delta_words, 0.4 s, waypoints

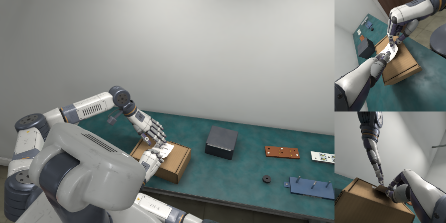R -70 923 697, 36 58 73, 38 -81 46, 0, tips 16 43 123, 17 53 125, 7 45 63, -10 42 56, -22 42 51. L -139 933 802, -14 98 12, -93 -17 33, 30, tips 55 -103 75, 27 -144 96, 4 -154 102, -18 -145 98, -40 -123 85. Camera 1028, -2 70 71, 100 3 0

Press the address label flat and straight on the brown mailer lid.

R down 1 tipaway 0 open 1t501503499i500497499m500500500r500500500l501499500 L down 24 near 1 tipaway 0 open 1t500500500i500500499m500500500r500500499l500500500
